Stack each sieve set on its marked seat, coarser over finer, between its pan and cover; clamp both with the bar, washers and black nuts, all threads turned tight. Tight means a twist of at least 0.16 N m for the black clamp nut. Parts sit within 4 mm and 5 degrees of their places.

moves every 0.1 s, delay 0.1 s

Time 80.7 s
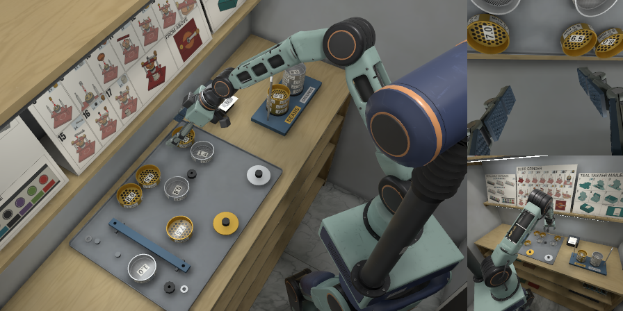C554 R453769470439579507489501401090e563661445

R464530474500483503500
R469531476499485502500
R476531481499489502500
R483529487500492501500
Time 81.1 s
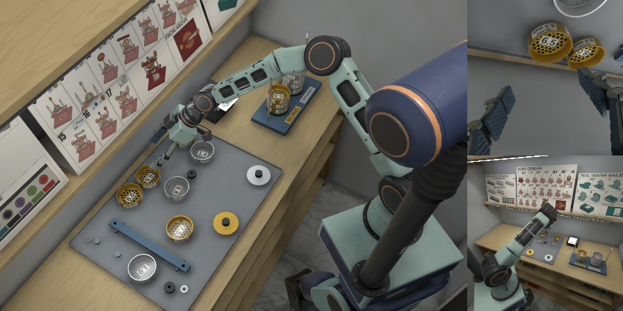C554 R438781458436577491514500401090e556681454

R488526491500494500500
R494520495
R498515498
R500507499
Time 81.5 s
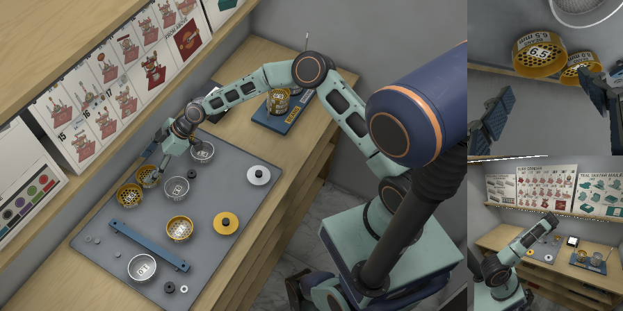C554 R432793454437576485523500403090e551694456

R500503499
hold
hold
R501505500
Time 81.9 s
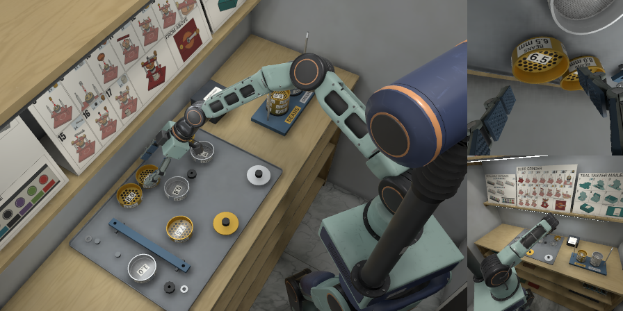C554 R432795454437576485523500403090e550695456

R502511500
R501515500
R500516501
R500514500
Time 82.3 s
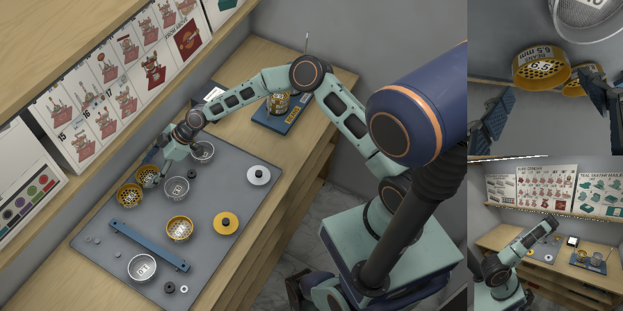C554 R432798454437576485523500403090e550698456

R500509500
R501505500
hold
hold
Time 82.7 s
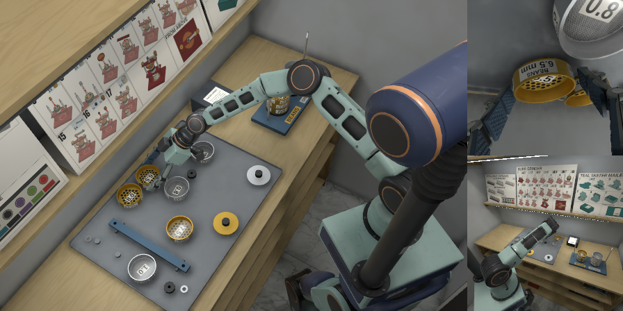C554 R432803454437576485523500403090e549701457

R500500500500500500482
hold
hold
hold
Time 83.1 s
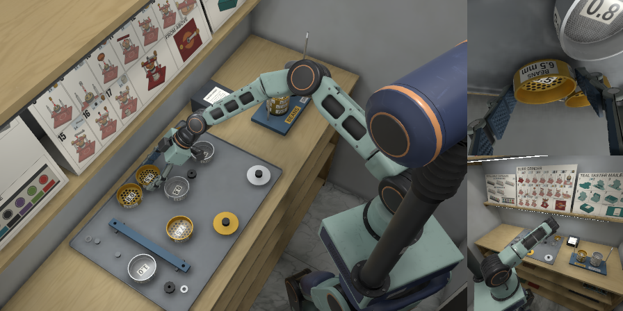C554 R433803454437576485523500403080e549701457

hold
hold
R500500500500500500492
hold
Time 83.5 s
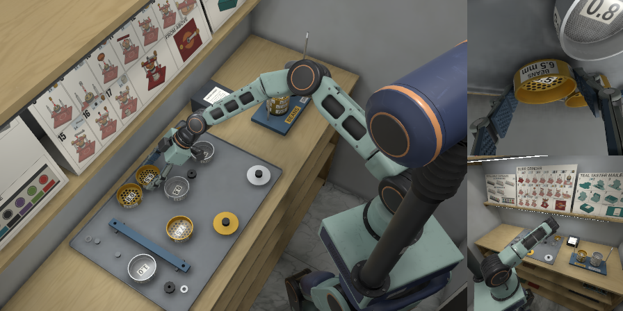C554 R433803454437576485523500403079e549701457

hold
R500493500
R500485500
R502475501
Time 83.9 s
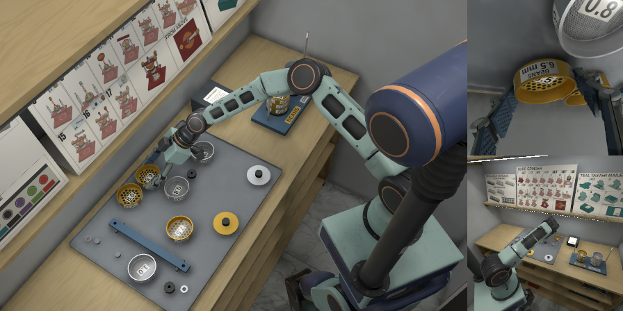C554 R432801454437576485523500403079e549700457

R506469502
R513462504500501500500
R522459507
R532462509500501500500
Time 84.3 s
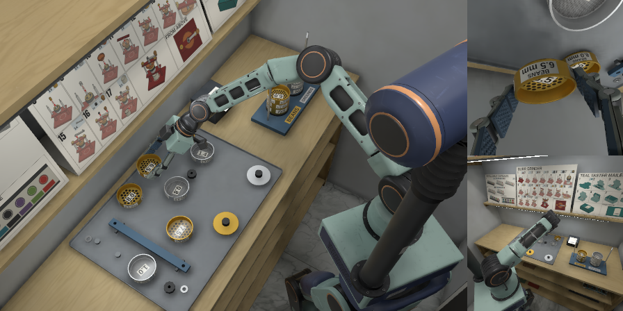C554 R437787455437576486522500402079e554689456

R540467512
R545473514499501500500
R548479515499501500500
R549485515499501500500
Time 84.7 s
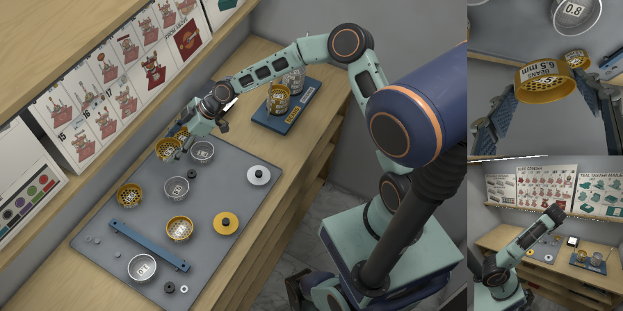C554 R455774461436576488520500402079e570675458

R550488515499501500500
R552491515500501500500
R552493515500501500500
R552495516499502500500
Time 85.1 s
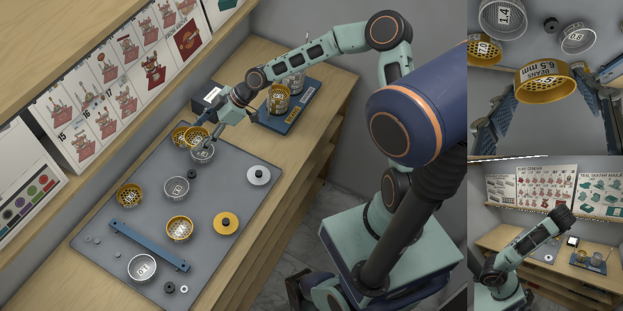C554 R477769468436576489517501402079e591668460

R552497516499502500500
R552499515
R552500515500501500500
R552500516499502500500
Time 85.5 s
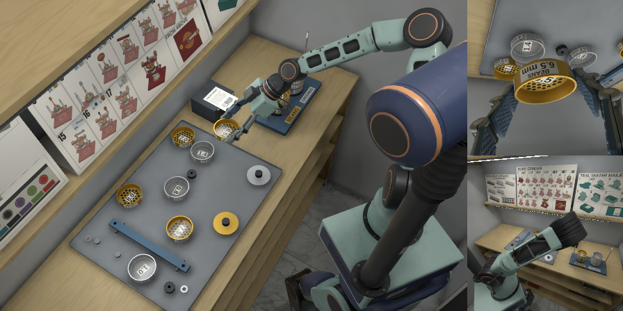C554 R500768475436576491515500401079e612667459

R551500517499502500500
R551500519500502500500
R551500520500502500500
R550501521499502500500
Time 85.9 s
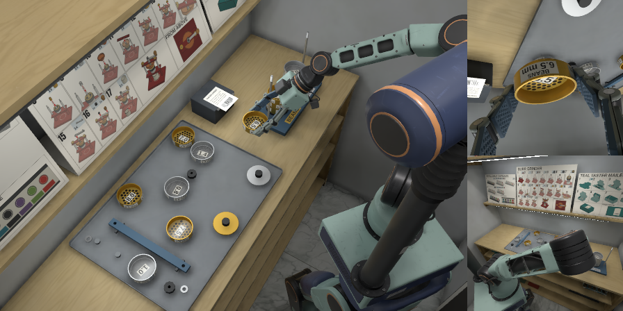C554 R522768483435576493512500401079e633669455

R549501522e537514487
R548501525500502500500e533514487
R546500529e527514490
R539500535500502499500e517515497
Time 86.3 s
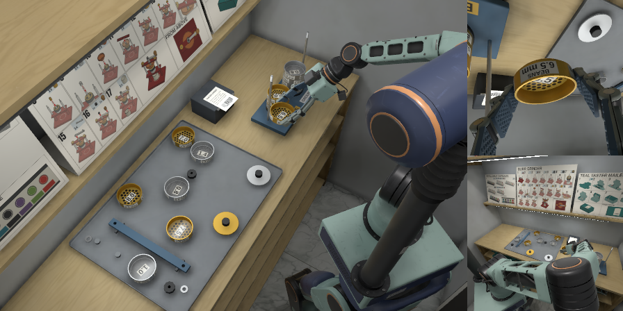C554 R544768493435576494509500400079e649674449

R529501541500502499500e506516505
R510501546
R490501546500501500500
R479502542500502499500
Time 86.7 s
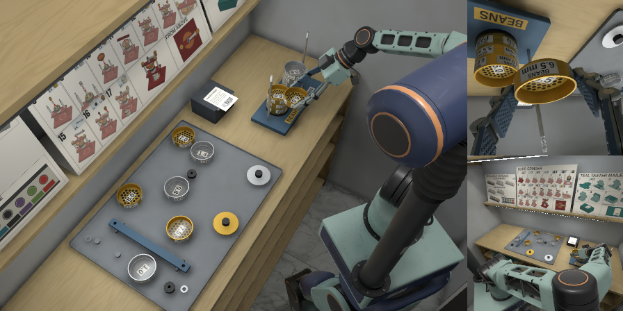C554 R553768511435576494508499400079e653682451

R478503535
R481504528
R484506522
R489507515501501500500
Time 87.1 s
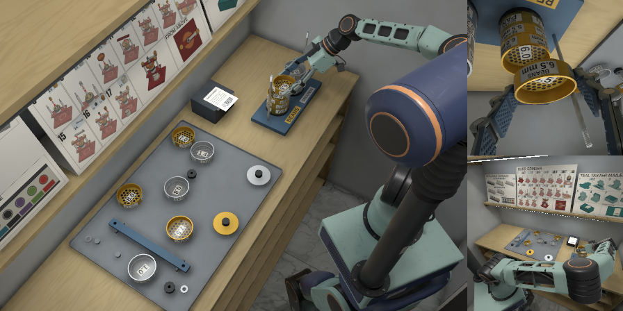C554 R544770526435576495506499400079e641688462

R494507509
R498504504
hold
hold
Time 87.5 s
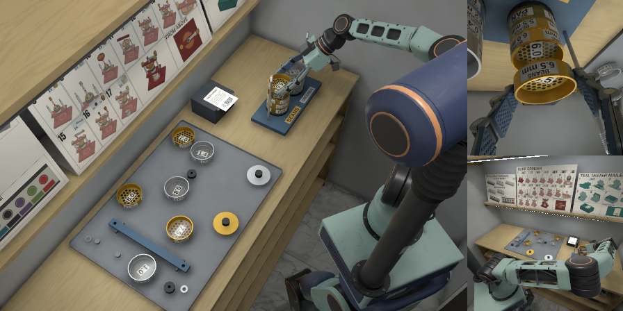C554 R542772529435576496505499400079e637692465

hold
R500505501
R500511501
R500514501501500500500
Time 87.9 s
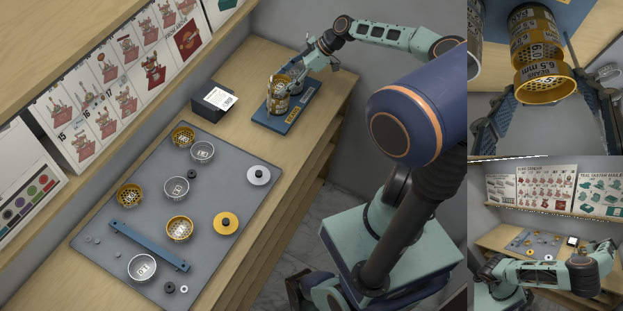C554 R542773529435576496505499400079e637692465

R500514501
R500511500
R500508500
R500504500
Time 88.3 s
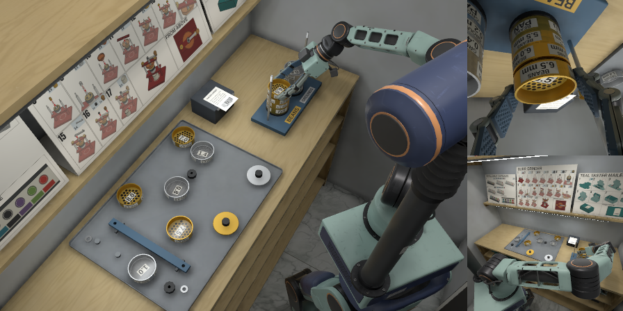C554 R542779530435576497505500400079e636695466

R500502500500500500512
hold
hold
hold
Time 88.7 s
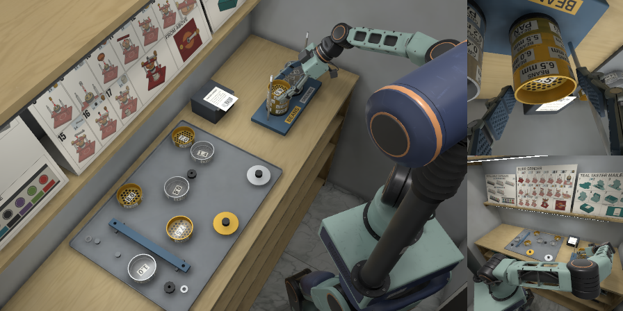C554 R542780530435576497505500400091e636696466

hold
hold
R500493500
R500484500
R502476497
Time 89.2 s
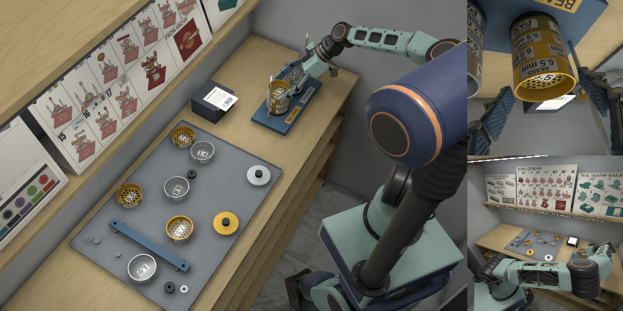C554 R542778530435576497505500400091e636695466

R506473491
R515477479500500499500
R521484466500501498500
R517492457500501497500e523472473
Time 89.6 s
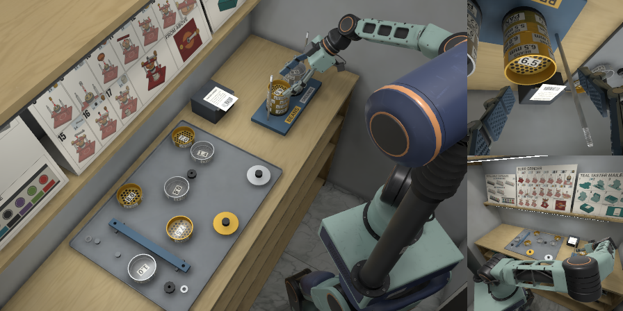C554 R547768523437577497505501400091e640686461

R507499453499501496500
R490505454499501496500
R474507457500501495500
R464508461500501495500
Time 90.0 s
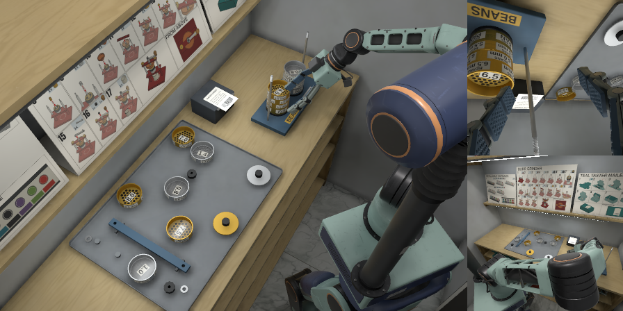C554 R546768503441581499502501400091e646674451

R461507465499502495500
R460507468499502494500
R458507469500502494500
R457507470500502494500
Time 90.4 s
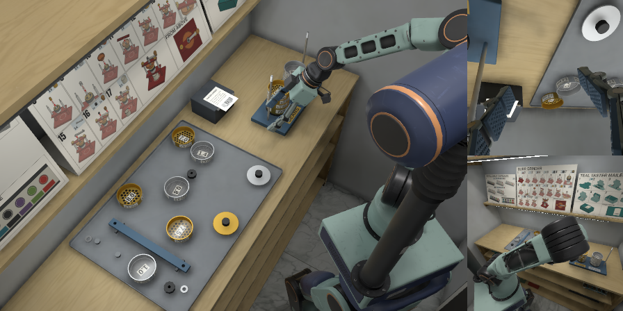C554 R529772488448585501499500400091e629662451

R456507471500502494500
R455507473500502494500
R455507473500502494500
R455508473500502494500
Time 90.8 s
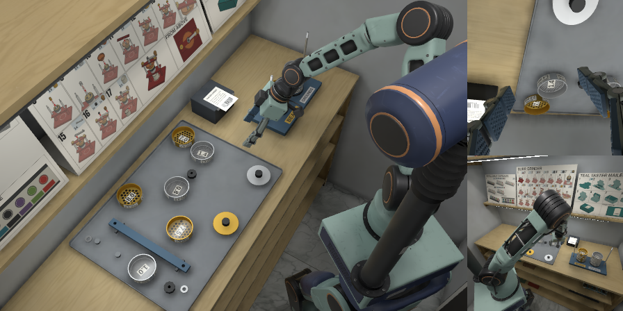C554 R510775475456590502496500400091e603653449

R455508473500502494500
R455508473500501494500
R455509474500501495500
R455511474500502495500
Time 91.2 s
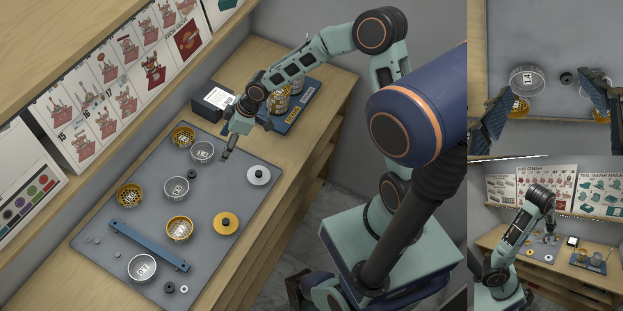C554 R490778463464593502493500400091e578652443

R455512473500502495500
R456513473500501496500
R458514475500501496500
R463515478501502497500
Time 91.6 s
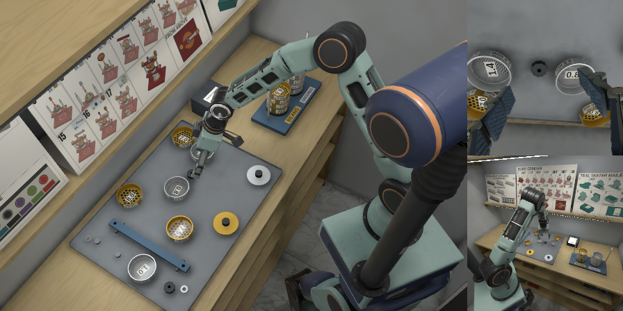C554 R471784452470595503491500400091e557657436

R468516481501501498500
R475516485500500499500
R482516489500500499500
R489515493
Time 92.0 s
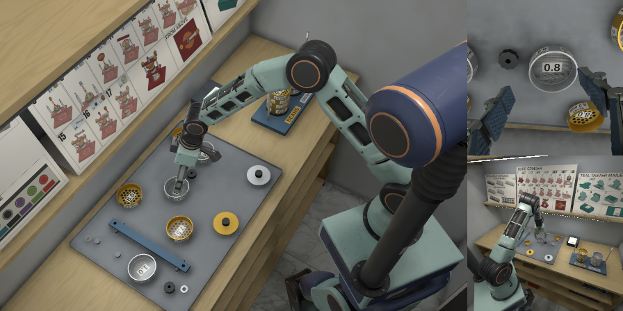C554 R458791444474597503489500401091e543666431

R494512497
R498507500
hold
hold
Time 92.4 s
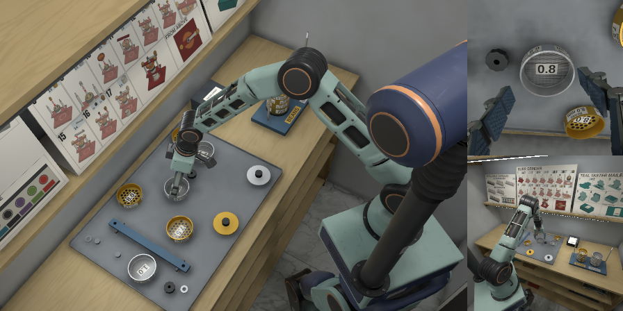C554 R456795443474597503489501401091e539670430

hold
R499505498
R499511497
R499515497499500501500
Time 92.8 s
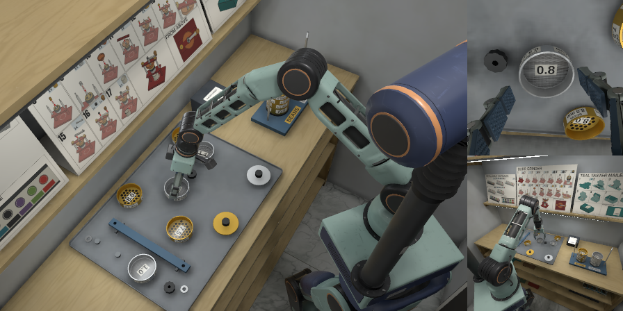C554 R456797442474597503490501401091e539670430

R499514499
R500512500
R500509500
R500505500
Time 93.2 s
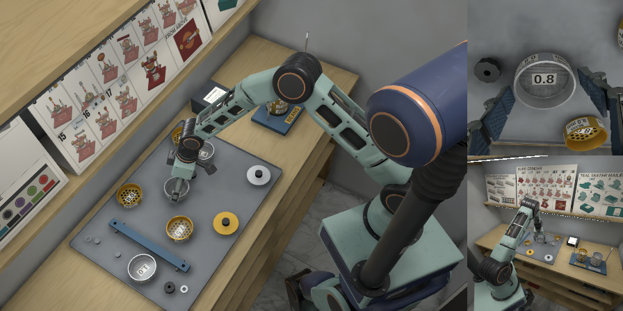C554 R455802442473596502490500401091e537674430

hold
R500501500
R500501500500500500481
hold
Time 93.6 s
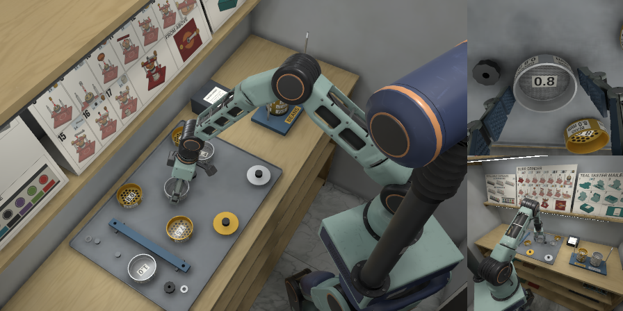C554 R455803442473596503489500401091e536675430

hold
hold
hold
R500500500500500500492
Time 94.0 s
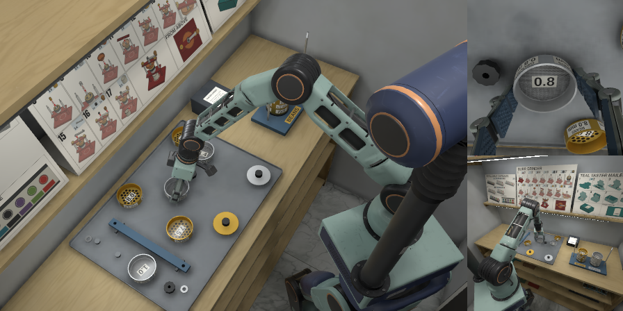C554 R455803442473596503489500401079e536675430

hold
hold
R500493500
R501485500
R508478504500501500500
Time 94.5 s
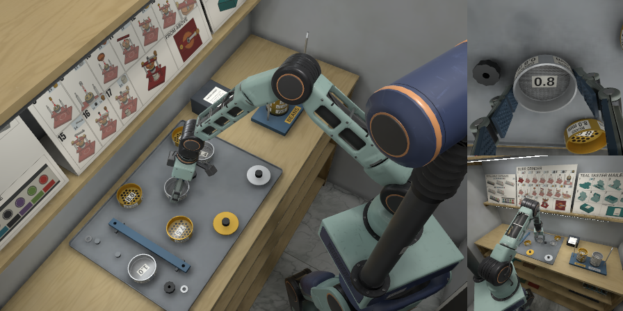C554 R455803442473596503489500401078e536674430

R516475508
R527475513500503500500e525476507
R536477517499506499500
R542479521499508499500
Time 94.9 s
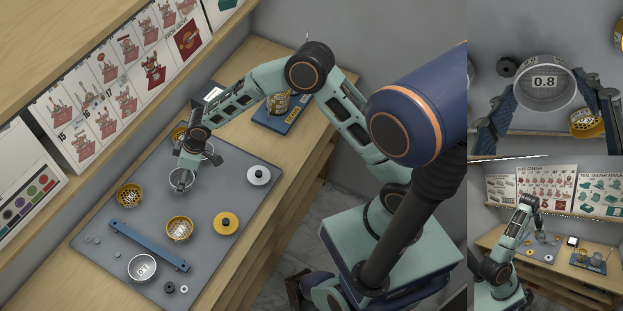C554 R462793445473596504487500401078e544665431

R544480522500509500500
R546482523500510500500
R547484523499511499500
R547486523499511499500
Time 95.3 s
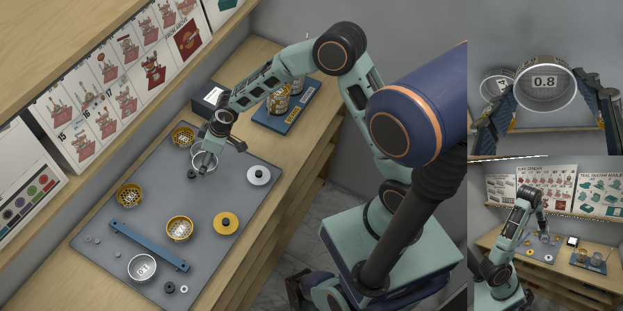C554 R481784455473596507474500403078e558654432

R546487523500512499500
R547487523500512499500
R548488523500512499500
R548488524500513500500
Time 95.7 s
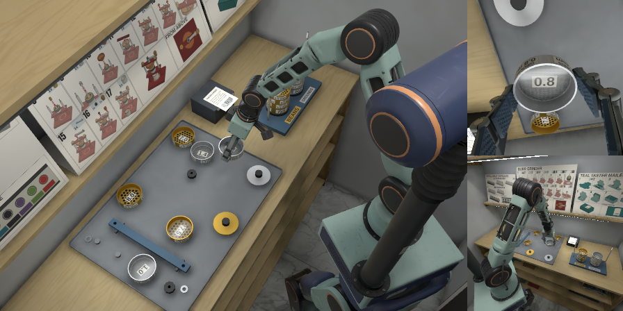C554 R502778465475596511457499410078e571646431

R546489524500513500500
R546489526500513499500
R546489527500514499500
R545489528500514500500
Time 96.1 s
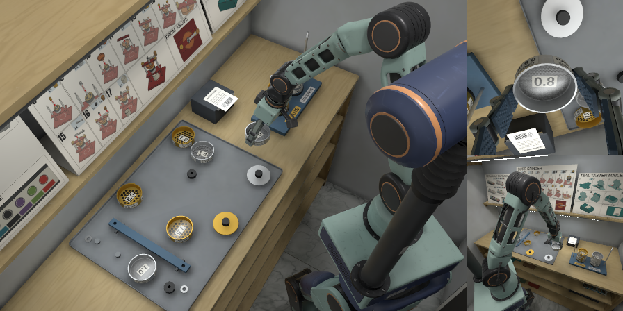C554 R522773476478596515441499420078e583640429

R545489529500514500500
R543489532500513499500
R541490535500513499500
R538491538500513499500
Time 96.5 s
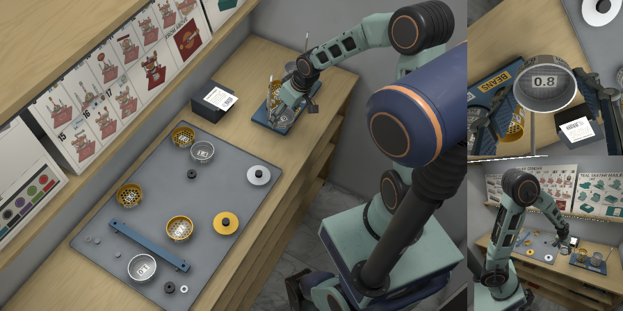C554 R542768489481596519425499434078e592638428

R535491540500513500500
R530492544500512500500
R523494548500512500500
R513496551501512499500
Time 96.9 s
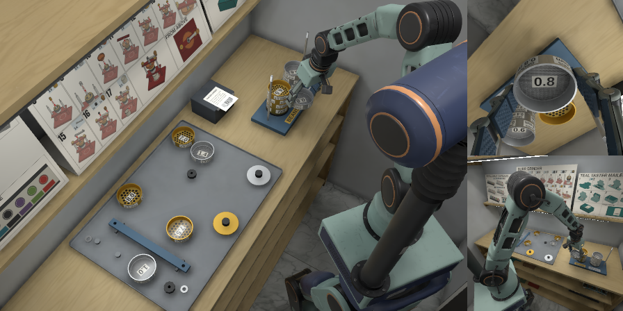C554 R557764507485597522414498449078e596640432

R504498553501511499500
R497499553501509500500
R494501551501509500500
R493502546501508500500
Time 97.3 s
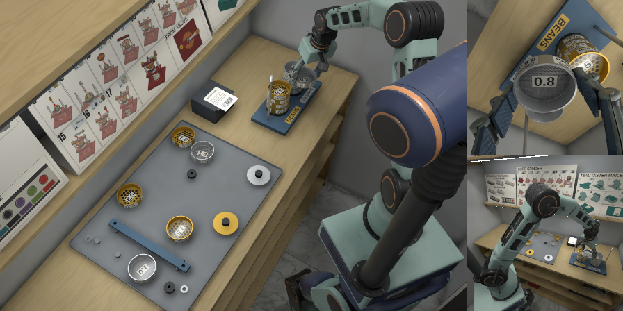C554 R559763530489597523407498464078e594649444

R493503540502506500500
R495504533502504500500
R495504526501502500500
R496506518
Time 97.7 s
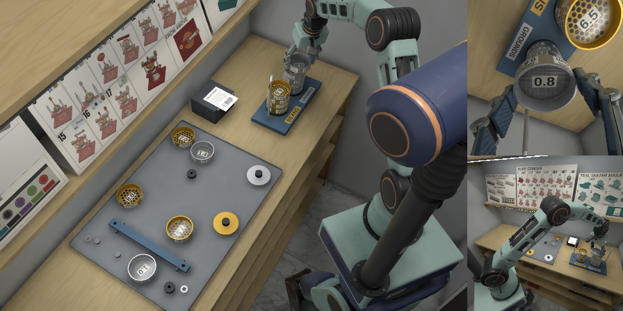C554 R557765547492597524404499473078e589661455

R498506511
R500504505
hold
hold
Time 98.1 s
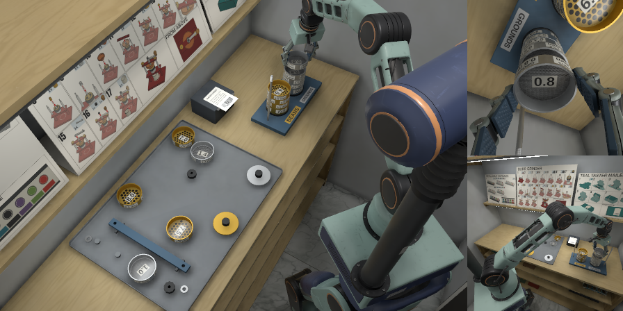C554 R556767553492597524404499474078e587667459

hold
R499504501
R498510501501500500500
R498514501
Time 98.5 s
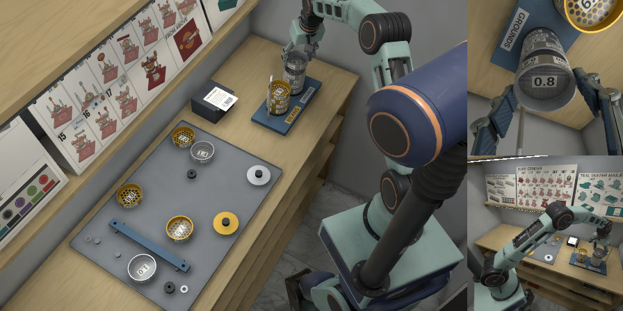C554 R556768553492597525404499474078e587667459

R499513500
R500511500
R500508500
R500504500
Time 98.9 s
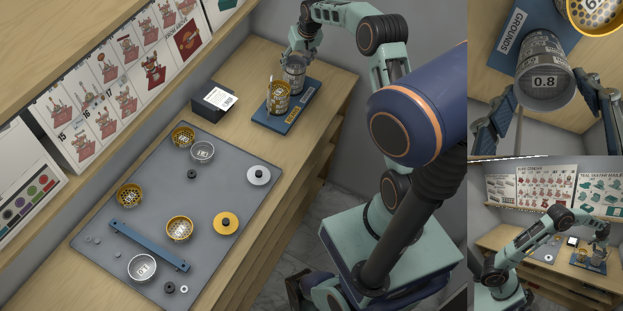C554 R555773553492596526404499474078e587669460

R500502500500500500512
hold
hold
hold
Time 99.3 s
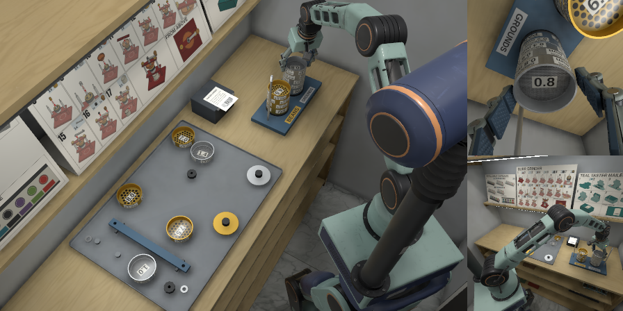C554 R555775554492596526404499474090e587670461

hold
hold
R500493500
R499485500
R495477497e503490494
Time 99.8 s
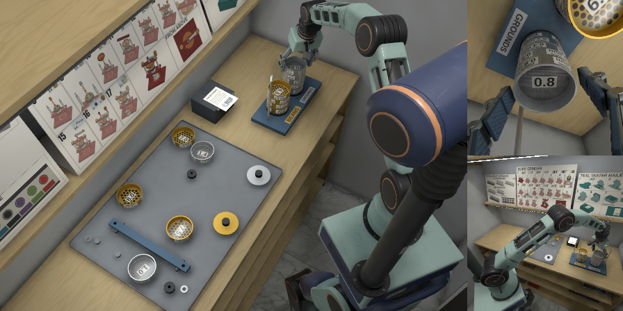C554 R555774553492596525404499474091e587670461

R489475493
R477480486501500500500
R464488479502499500500
R457496475503499501500
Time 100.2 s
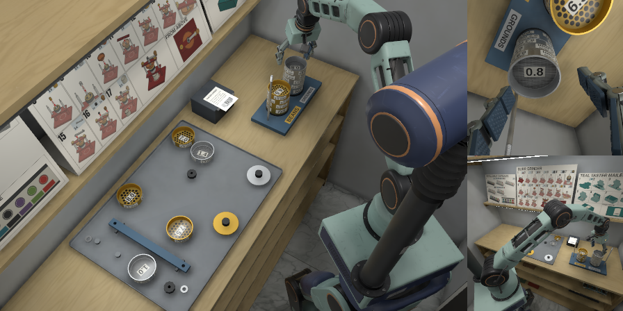C554 R550764550492596526404499474091e586664457

R455502474504499501500
R455506473504498501500
R454507473504498501500
R455508473505498501500
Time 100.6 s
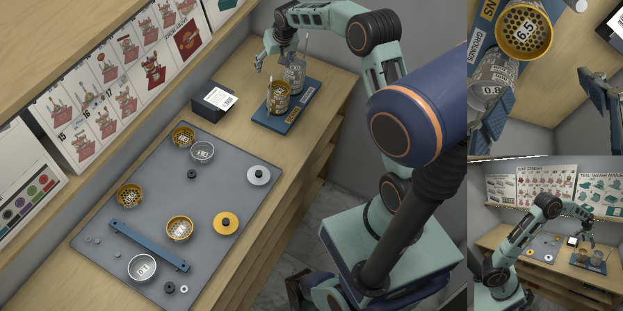C554 R531764539490594531404499471091e576659449

R456509474505498501500
R456510474505498502500
R456512474505498502500
R455513473505497502500
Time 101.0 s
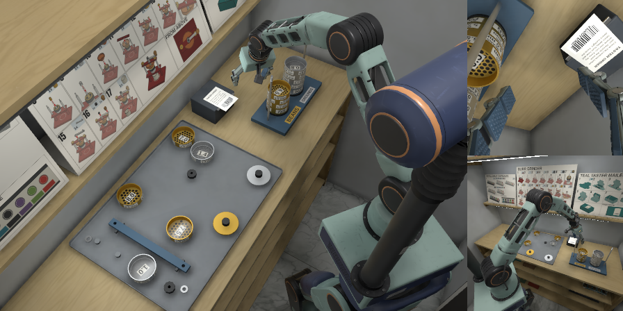C554 R511768527487592538405499469091e564657441

R455512474506497502500
R456512474506498502500
R456514474505498501500
R456515474505498501500
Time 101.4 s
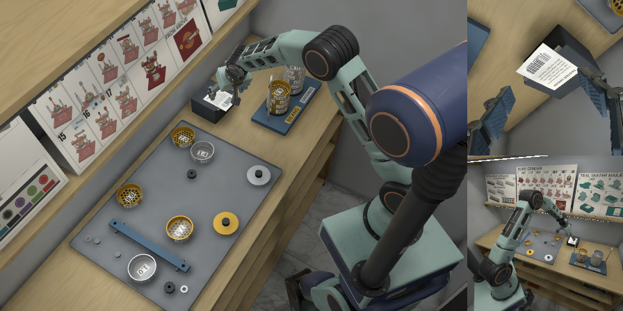C554 R492774515483588545406499465091e550660432

R457516475505498502500
R457516475505498502500
R459518476504498502500
R464519479503499502500
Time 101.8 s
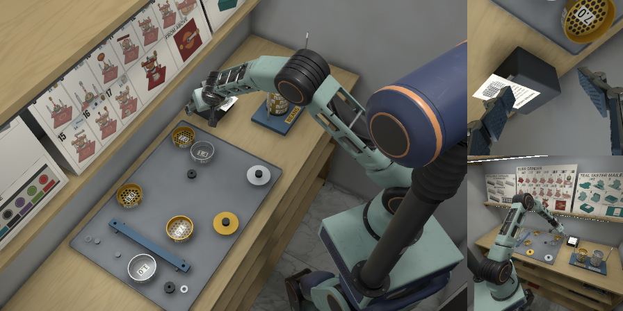C554 R473781504480584550407500463091e536667421

R471519483503499501500
R476518486
R482517489501499501500
R490515494
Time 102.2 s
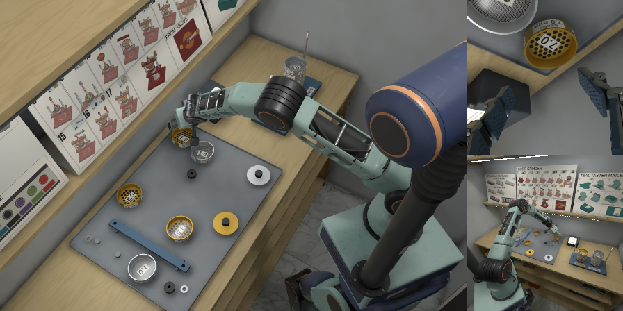C554 R460789495478582553408500462091e526677413

R496512497
R498507499
R499502500
hold
